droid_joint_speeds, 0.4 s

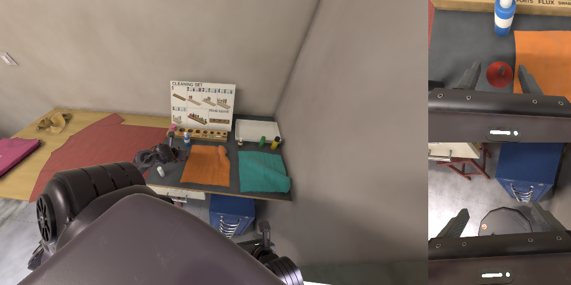R joints -43 1 -21 131 -36 -65 5, 242 26 46, 20 52 -83, 73 -65 -22, 110. L joints -38 24 33 118 -32 -46 -123, 377 489 46, 55 30 -78, 47 -88 0, 65. Torso joints 841. Base. Head 38 48. Camera 113 51 670, 52 41 -75, 62 -79 0

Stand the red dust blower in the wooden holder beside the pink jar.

[0.00, 0.00, 0.00, 0.00, 0.00, 0.00, 0.00, 0.00, 0.01, -0.01, -0.01, -0.02, 0.02, 0.01, -0.04, 0.71, 0.000, 0.000, 0.000, 0.000, 0.00, 0.00]
